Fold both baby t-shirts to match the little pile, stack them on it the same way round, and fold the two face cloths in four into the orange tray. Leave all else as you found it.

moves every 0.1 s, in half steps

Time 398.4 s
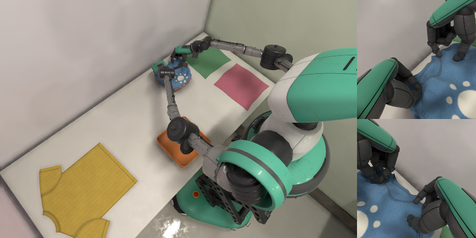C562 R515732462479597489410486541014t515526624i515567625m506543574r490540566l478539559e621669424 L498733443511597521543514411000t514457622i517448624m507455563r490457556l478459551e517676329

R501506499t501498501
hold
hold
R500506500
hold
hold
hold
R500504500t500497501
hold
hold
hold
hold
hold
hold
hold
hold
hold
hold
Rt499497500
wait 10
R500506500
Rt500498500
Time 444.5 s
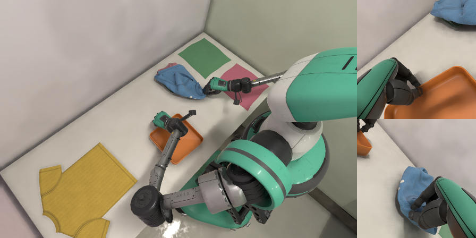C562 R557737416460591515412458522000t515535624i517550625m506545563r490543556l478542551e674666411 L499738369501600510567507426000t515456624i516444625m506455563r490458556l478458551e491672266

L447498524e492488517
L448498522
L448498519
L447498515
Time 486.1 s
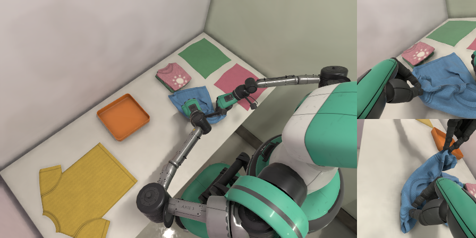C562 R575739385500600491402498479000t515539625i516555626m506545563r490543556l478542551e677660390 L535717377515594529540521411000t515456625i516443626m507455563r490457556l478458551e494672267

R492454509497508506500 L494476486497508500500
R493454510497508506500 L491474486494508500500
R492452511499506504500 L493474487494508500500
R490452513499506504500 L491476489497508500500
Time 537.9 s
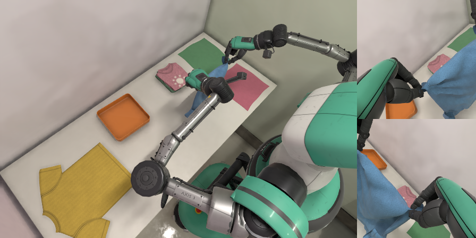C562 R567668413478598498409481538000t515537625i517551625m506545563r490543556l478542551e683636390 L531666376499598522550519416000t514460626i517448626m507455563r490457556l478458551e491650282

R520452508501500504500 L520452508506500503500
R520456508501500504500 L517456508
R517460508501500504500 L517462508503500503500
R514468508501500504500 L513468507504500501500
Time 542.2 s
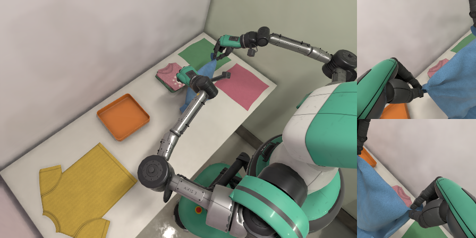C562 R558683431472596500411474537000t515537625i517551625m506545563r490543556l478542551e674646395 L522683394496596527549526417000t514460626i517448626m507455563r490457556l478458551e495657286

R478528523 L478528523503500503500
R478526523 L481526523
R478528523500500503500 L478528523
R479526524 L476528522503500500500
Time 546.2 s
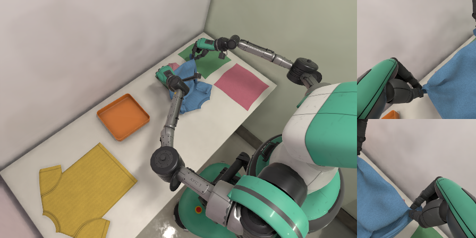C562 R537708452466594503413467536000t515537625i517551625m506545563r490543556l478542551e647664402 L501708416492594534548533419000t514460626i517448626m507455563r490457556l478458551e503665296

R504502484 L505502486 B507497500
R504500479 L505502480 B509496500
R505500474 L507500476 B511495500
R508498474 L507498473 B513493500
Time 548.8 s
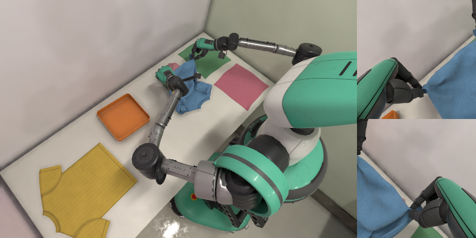C562 R536708453466594503413468536000t515537625i517551625m506545563r490543556l478542551e655660419 L500708416492594534548533419000t514460626i517448626m507455563r490457556l478458551e489668299

R488510513 L488512513
R486514517 L486514517
R483516520501500501500 L483516520
R482518522 L482516522501500501500
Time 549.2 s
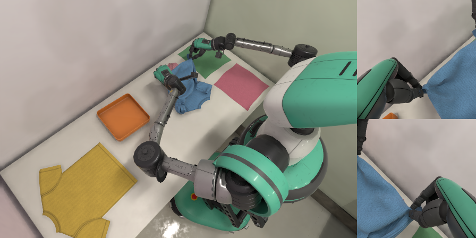C562 R533711456466594503413467536000t515537625i517551625m506545563r490543556l478542551e651662420 L497711420492594533548533419000t514460626i517448626m507455563r490457556l478458551e490669301

R481518523 L482518522
R481520523 L482518522
R481520520501502501500 L482520522
R481520520 L483520523503500500500
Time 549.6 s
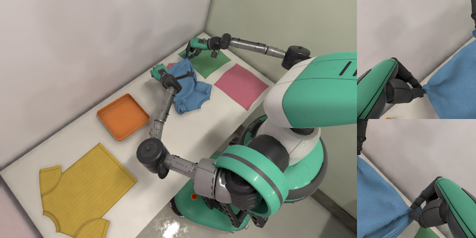C562 R529715460465594503413467536000t515537625i517551625m506545563r490543556l478542551e645665420 L494715424492594534548533419000t514460626i517448626m507455563r490457556l478458551e492670304

R481518520 L483520523
R481518520501500501500 L483518523
R481520520 L483518523
R482520519 L486520523
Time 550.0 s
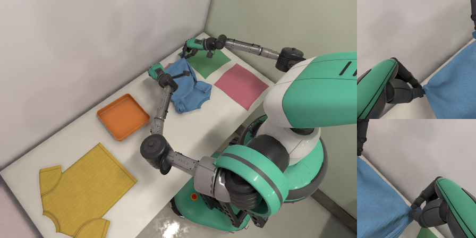C562 R525720464465594503413466536000t515537625i517551625m506545563r490543556l478542551e639668420 L490719429492594535548534419000t514460626i517448626m507455563r490457556l478458551e495671308

R482518516 L488520521e512496522
R483516514 L488518519e512496520
R486514512 L490512516
R489510509 L493508510
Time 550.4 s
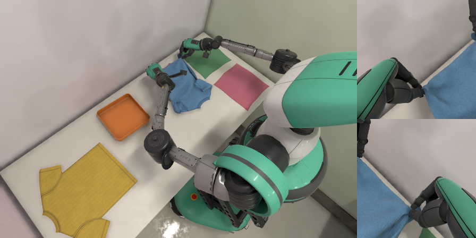C562 R521723467465593503413466536000t515537625i517551625m506545563r490543556l478542551e633670420 L487723433492594534548534419000t514460626i517448626m507455563r490457556l478458551e497670313

L497504506
hold
hold
hold
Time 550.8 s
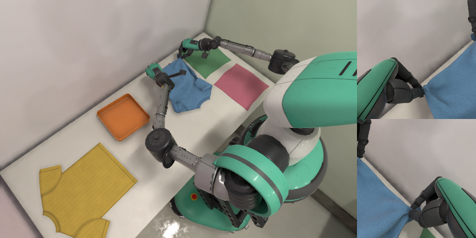C562 R520724468465593504413466536000t515537625i517551625m506545563r490543556l478542551e632671420 L487724434492593535548534419000t514460626i517448626m507455563r490457556l478458551e498670314

hold
R500500500
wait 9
Ri506470483
hold
hold
hold
hold
hold
R499502499 L500504500501504499500
R496504496501498499500 L501510501501510496500
R493506493 L499518501504514493500
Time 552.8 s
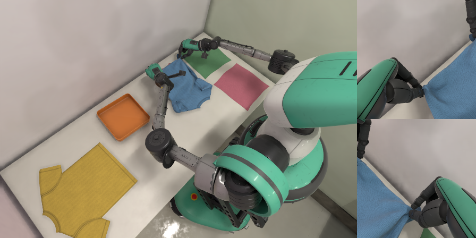C562 R520724467465594504413466535000t515537625i517551625m506545563r490543556l478542551e631671419 L487725434494593535546534418000t514460626i517448626m507455563r490457556l478458551e498671313

R491504492503498497500 L499518501506516491500
R490504490503498494500 L499518499504518490500
R487500488504498496500 L499514501504520490500
R484498485503498497500 L499512501504516490500
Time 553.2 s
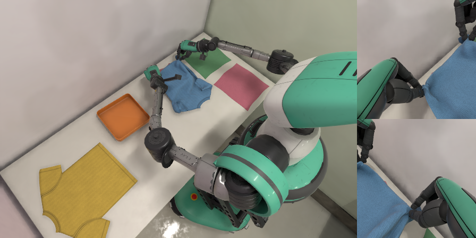C562 R518725466467594505412468534000t515537625i517551625m506545563r490543556l478542551e630671420 L487729434505592538537534414000t514460626i516447626m507455563r490457556l478458551e497669314

R483494483504498499500 L500508500504512493500
R481492482504498496500 L503508500503512494500
R481494482504498496500 L506506500503512494500
R483496483504500496500 L520510502501512493500e506440539
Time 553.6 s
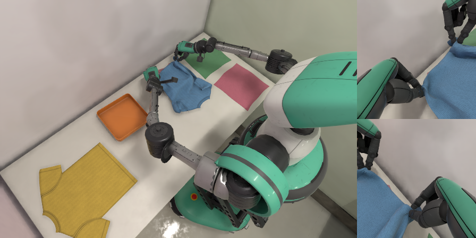C562 R515724462469595507410469532000t515537625i517551625m506545563r490543556l478542551e628671420 L488731435512591540531535411000t514460626i516447626m507455563r490457556l478458551e496664316

R488496486504500499500 L516510501500510494500e515422553
R490496487504498499500e494494503 L484494499e521418553
R488502486503498497500 L469490495500500500500e516446532
R484500485506500497500 L483492495500502500500e510474515
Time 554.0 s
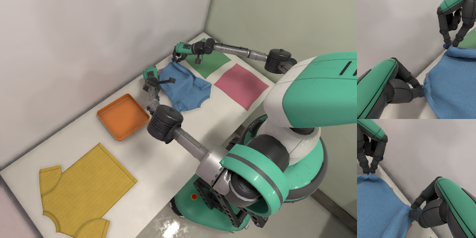C562 R512724460471595510410469530000t515537625i517551625m506545563r490543556l478542551e627670420 L488730435516590540528535410000t514460626i517447626m507455563r490457556l478458551e500650326

R484508482506500497500 L497502494500502497500e506494508
R484510485506500497500 L500500497500504497500e506498506
R486516486 Le503500506
R487516488503498497500 L501500501499504499500
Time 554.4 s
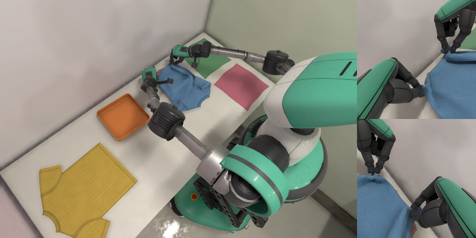C562 R509726456473595513409470529000t515537625i517551625m506545563r490543556l478542551e624672419 L487731434519590540526534410000t514460626i517447626m507455563r490457556l478458551e501649327

R488518489506498497500
R490514490506500497500 L500498500501502499500e499506499
R493514490t504532485 L500500497501502499500e494510494
R493510493501500499500 L499500499e499508496
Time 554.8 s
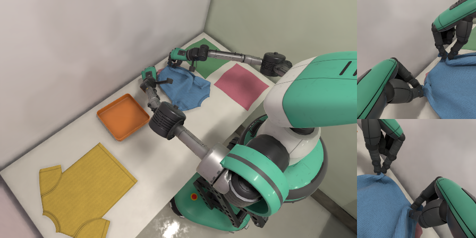C562 R507729454474595516409471528000t515537625i517551625m506545563r490543556l478542551e622674418 L488731434520589540525534410000t514460626i517447626m507455563r490457556l478458551e501649327

R497508497 Le500504500
hold
hold
hold
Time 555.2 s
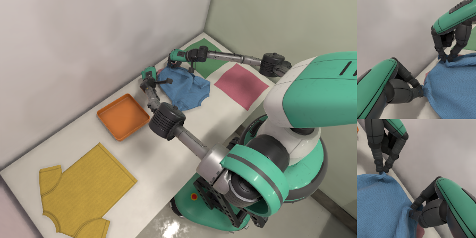C562 R507730454475595516408471528000t515537625i517551625m506545563r490543556l478542551e621674417 L488731435521589540525534409000t514460626i517447626m507455563r490457556l478458551e501650327

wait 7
Rt503528487i505474486m500500501r500499501
Rt502513495i502490495m500499505r500498504l500499501
Rt500497499i499508500m500499509r500497508l501498505
Rt500492500i498513500m500501507r500499506l501498508
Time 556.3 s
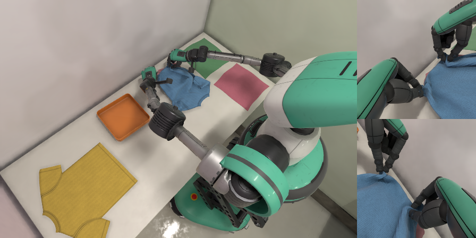C562 R507730454475595516408471528000t515537624i517554625m506544570r490541561l479540554e621674417 L488731435521589540525534409000t514460626i517447626m507455563r490457556l478458551e501650327

Rt500490501i498514500m500500503r500499503
Rt500492501i499510500m500500502r500500502
Rt500497500i499503500m500500502r500500502
Rr500500502
Ri500499500m500500502r500500502
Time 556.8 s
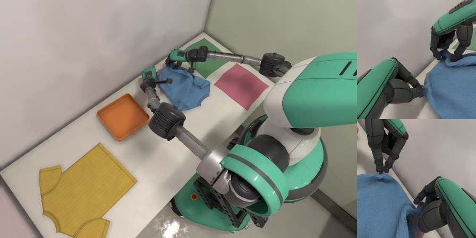C562 R507730454475595516408471528011t515529624i515565625m507544574r490540565l479539559e621674417 L488731435521589540525534409000t514460626i516447626m507455563r490457556l478458551e501650327

hold
Ri500499500
Rt500501500
Rt501505499i501495499m500500499r500500499l500500499
Rt501508498i501492498m500500497r500500497l500500497
R497496497i501494499
R496490496t500503500i500498500m500500497r500500497
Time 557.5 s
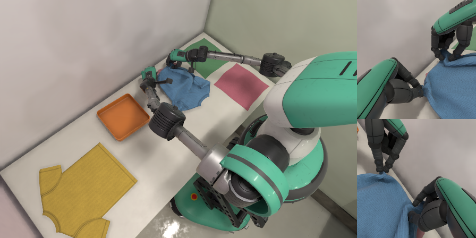C562 R507730454475595516408471528002t516535623i516559624m507544572r490540563l479539557e621674417 L488731435521589540525534409000t514460626i516447626m507455563r490457556l478458551e501650327

R494482494t500499501i500501501m500500497r500500497l501501498
R496476496i499502500m500500497l500501498
R501472499499498499500i500501500r500501499
R507468501494498500500t499494501i499505501m500499504r500500505l500499504
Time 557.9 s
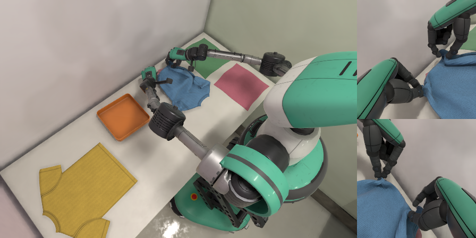C562 R506726453475595516408471527003t516534624i516560624m507544569r490540561l479540555e622673418 L488731435521589540525534409000t514460626i516447626m507455563r490457556l478458551e501650327

R516466507492498500500m500498504
R520466508489498500500
R526468508489496500500m499500502
R530470509490496499500
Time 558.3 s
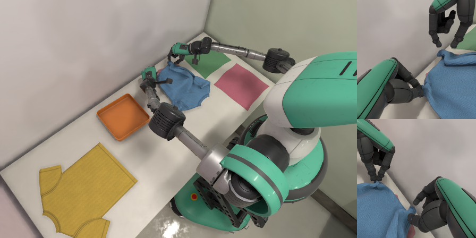C562 R510720454475596509408473528009t515529624i515564625m507542573r490540566l479539559e625670420 L488731435521589540525534409000t514460626i516447626m507455563r490457556l478458551e501650327

R531472511492498500500
R531476508490498502500m500501501
R531482508490498499500
R530488507491498497500
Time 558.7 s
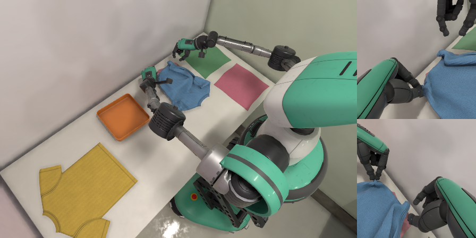C562 R516715456475597502407475528010t515529624i515564626m506543574r490540566l479539559e630667421 L488731435521589540525534409000t514460626i516447626m507455563r490457556l478458551e501650327

R528490502494496497500
R530492501494496497500
R530492498494498497500
R531494497496498496500
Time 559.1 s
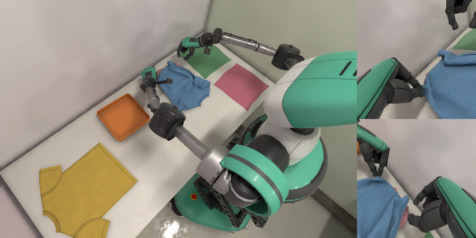C562 R522713457477597498406478527011t515529624i515564626m506544574r490540566l479539559e635665422 L488731435521589540525534409000t514460626i516447626m507455563r490457556l478458551e501650327

R534494494496498496500
R535494495494498494500
R535494492493498496500
R537496491494498497500
